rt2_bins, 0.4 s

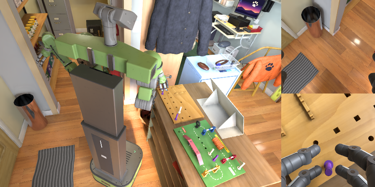R 508 -235 91, 7 -42 -91, -98 -17 0, 21, tips 18 -19 146, 18 18 146, -18 19 147, -18 -18 147. L 139 679 314, 8 49 -87, 99 -17 0, 126, tips 18 74 147, 18 -74 147, -18 -74 147, -18 74 147. Base. Camera -605 -420 1093, 67 25 -70, 41 -91 6

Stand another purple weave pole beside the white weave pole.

0 128 128 128 128 128 128 231 128 131 128 128 124 128 128 124 128 128 132 128 128 128 128 128 128 128 0 128 128 128 128 128 128 128 128 128 128 128 128 128 128 128
